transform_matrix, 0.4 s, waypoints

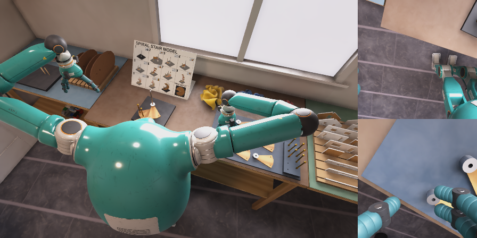R 249 -375 117, -17 -10 -98, 45 -89 1, 38, tips 0 -28 146, 12 27 147, -12 27 146. L 321 331 327, 0 0 -100, 0 -100 0, 126, tips 0 75 145, 12 -74 147, -12 -74 147. Base. Camera -289 -164 992, 57 3 -82, 6 -100 0
right matrix: 0.878 0.448 -0.169 0.249 0.438 -0.894 -0.097 -0.375 -0.195 0.011 -0.981 0.117; gripper: 0.038; thumb: 0.000 -0.028 0.146; index: 0.012 0.027 0.147; middle: -0.012 0.027 0.146
left matrix: 1.000 0.000 0.000 0.321 0.000 -1.000 0.003 0.331 0.000 -0.003 -1.000 0.327; gripper: 0.126; thumb: 0.000 0.075 0.145; index: 0.012 -0.074 0.147; middle: -0.012 -0.074 0.147
base: 0.000 0.000 0.000

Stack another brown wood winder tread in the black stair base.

right matrix: 0.848 0.507 -0.157 0.225 0.495 -0.862 -0.108 -0.426 -0.191 0.014 -0.982 0.097; thumb: 0.000 -0.028 0.145
left matrix: 1.000 0.000 0.000 0.321 0.000 -1.000 0.004 0.331 0.000 -0.004 -1.000 0.326
